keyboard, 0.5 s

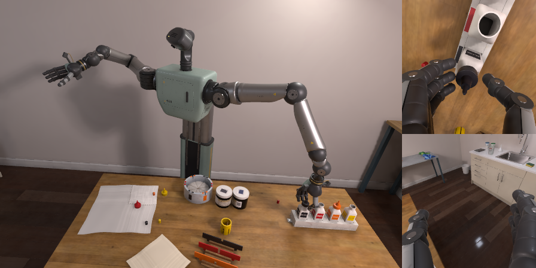R -739 398 1217, -62 34 -71, -76 -3 65, 126, tips 0 -75 145, 23 74 147, 0 74 147, -23 74 147. L 574 868 887, -1 100 7, 23 7 -97, 42, tips 0 31 145, 23 -28 146, 0 -29 146, -23 -29 146. Base. Camera 1007, 2 49 87, 100 -5 0

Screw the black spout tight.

L> d1 w2 k1 q57 x1
